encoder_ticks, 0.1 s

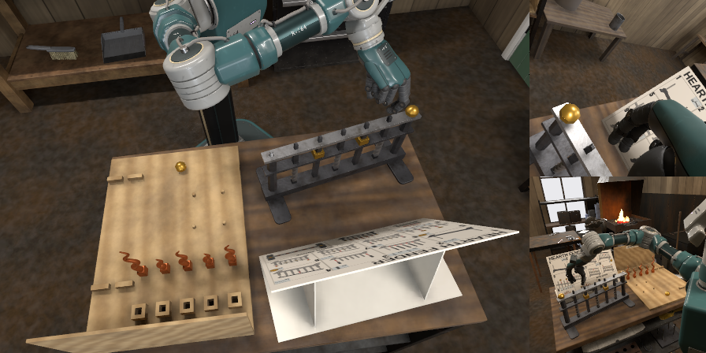R joints 109 28 -88 99 71 -86 70, 581 -6 242, 3 -2 -100, 100 0 3, 40, tips 15 19 124, 24 74 125, 6 74 126, -10 40 66, -21 39 59. Torso joints 563. Base. Camera 799 -569 823, -39 36 -85, 72 70 -4
3283,2372,1052,3172,2855,1064,2847,40,15,19,124,24,74,125,6,74,126,-10,40,66,-21,39,59,563,0,0,2048

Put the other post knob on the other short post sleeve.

3265,2504,1075,3299,2877,1126,2731,40,15,19,124,24,75,125,6,74,125,-10,40,66,-21,39,59,563,0,0,2048
